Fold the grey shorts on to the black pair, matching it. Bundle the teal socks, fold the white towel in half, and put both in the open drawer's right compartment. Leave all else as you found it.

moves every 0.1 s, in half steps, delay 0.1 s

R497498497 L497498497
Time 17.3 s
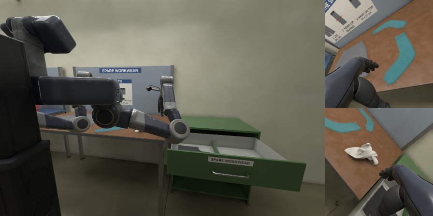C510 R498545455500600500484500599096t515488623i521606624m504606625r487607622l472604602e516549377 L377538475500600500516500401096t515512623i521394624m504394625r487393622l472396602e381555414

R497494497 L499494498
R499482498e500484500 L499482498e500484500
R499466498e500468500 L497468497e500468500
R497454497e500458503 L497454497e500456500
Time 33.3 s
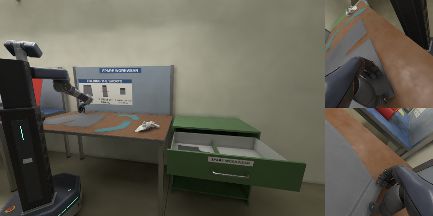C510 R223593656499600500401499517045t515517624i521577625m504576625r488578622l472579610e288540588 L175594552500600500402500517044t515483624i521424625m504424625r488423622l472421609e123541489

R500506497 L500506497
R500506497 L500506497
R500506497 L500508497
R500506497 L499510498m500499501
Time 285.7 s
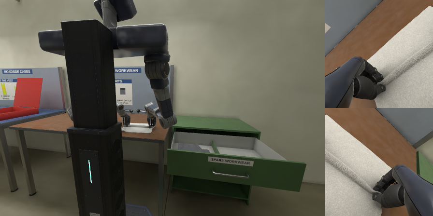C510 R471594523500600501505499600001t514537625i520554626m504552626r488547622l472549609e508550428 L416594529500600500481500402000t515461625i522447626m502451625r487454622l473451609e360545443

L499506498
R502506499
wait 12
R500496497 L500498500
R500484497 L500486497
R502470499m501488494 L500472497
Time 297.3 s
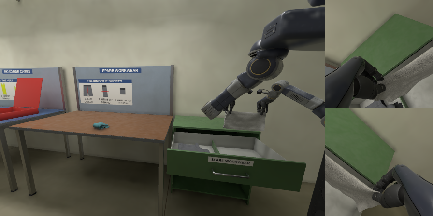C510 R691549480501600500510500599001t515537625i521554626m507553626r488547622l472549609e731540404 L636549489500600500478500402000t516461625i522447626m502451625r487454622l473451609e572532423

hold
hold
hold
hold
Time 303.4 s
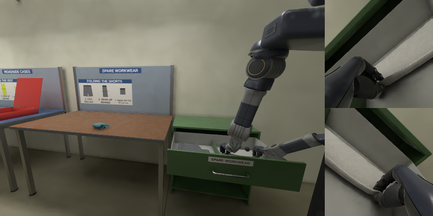C510 R693640479505594534509466594002t514539624i520556626m505556625r487553622l471554610e718551384 L638640488505594534478535409000t515459624i521444627m503447625r487447623l471446610e598553395

Rt501484500i501515499m499514500r500516499l501518500 Lt500518500i500484500m501483500r500484499l501482500
Rt501483501i501514500m499512501r501510499l502510499 Lt500518500i500486498m501486499r501490499l501490499
Rt500493501i500505500m500505500l501505499 Lt500507500i500494499m501493500r501495499l501495499
Rt500499500m500501500 Lt500501500i500500499m500498500
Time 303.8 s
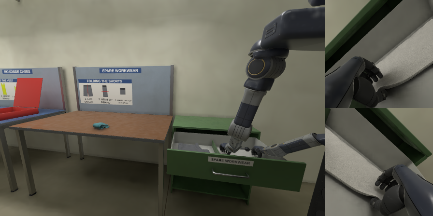C510 R693640479505594534509466594034t515522624i521572625m504571625r488570622l472571609e718551384 L638640488505594534478535409034t515478624i521429625m504430625r487430622l472429609e598553395

Ri500498500l500501500
Li500501500e495498509
Le487496516
Le482494520
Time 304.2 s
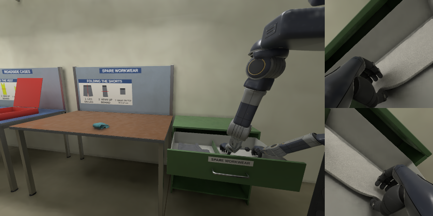C510 R693640479505594534509466594032t515523624i521570625m504570625r488570622l472572609e718551385 L638640488505594534479535409032t515477624i521430625m504430625r488429622l472428609e597552396

L499500498e482494520
Le484492521
Le483492524
Le483490527
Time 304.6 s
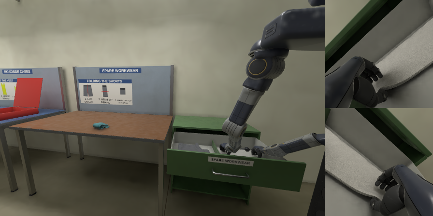C510 R693640479505594534509466594031t515523624i521570625m504570625r488570622l472572609e718551385 L638640488505594534479535409032t515477624i521430625m504430625r488429622l472428609e593551400

Le485490525
R500498497 L499498496
R501498494 L499496493497498500500
R499498486497500500500 L497498484
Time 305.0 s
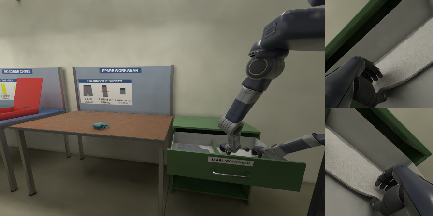C510 R693640479505594534509466594031t515523624i521570625m504570625r488570622l472572609e718552384 L638640488505594534479534409032t515477624i521430625m504430625r488429622l472428609e590549404

R498498478 L497498477496500501500
R497498474496502501500 L497498474496500501500
R497498474496500501500 L496498473496500501500
R496496473496500501500 L496498473496500501500
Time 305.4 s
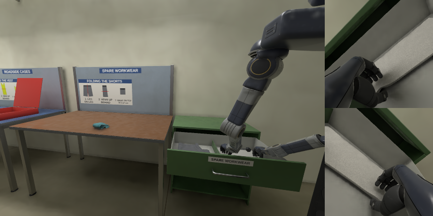C510 R692640474505595531509469595031t515523624i521570625m504570625r488570622l472572609e717553378 L637640483505595530479531407032t515477624i521430625m504430625r488429622l472428609e590551395

R497492474496500501500 L497492477496500501500e501504466
R498484481496500501500 L498484481496500501500e498502468
R498474488494500499500 L498472488496500501500e496502467
R501458494494500499500 L499458496496500501500e484498480
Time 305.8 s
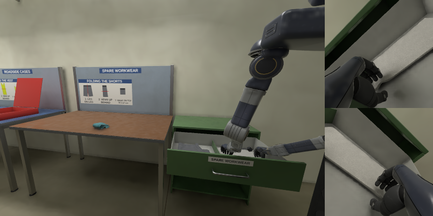C510 R691638470504596528510472596031t515523624i521570625m504570625r488570622l472572609e716554372 L636638479504596528479528406032t515477624i521430625m504430625r488429622l472428609e590552389

R500448500493500501500 L498446501494500502500e461490503
R502438506493500501500 L498438504491500502500e442480527
R503428510493500501500 L501430507490500500500
R503422513490500500500 L504424512490500500500
